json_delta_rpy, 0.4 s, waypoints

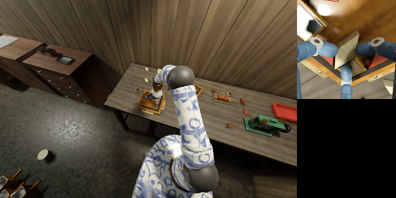R 497 281 824, 1 0 -100, 92 39 0, 30, tips 0 -23 132, 20 12 132, -20 12 132. Base. Camera 7 175 1583, 52 19 -83, 34 -94 0

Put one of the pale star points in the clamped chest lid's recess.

{"arm": {"grip": 0.24, "thumb": {"thumb_x": 0.0, "thumb_y": -2.4, "thumb_z": 0.2}, "index": {"index_x": 2.3, "index_y": 1.3, "index_z": 0.1}, "middle": {"middle_x": -2.6, "middle_y": 1.1, "middle_z": 0.2}}, "base": {"forward": 0.3, "left": -0.3, "turn_left": 0.0}}
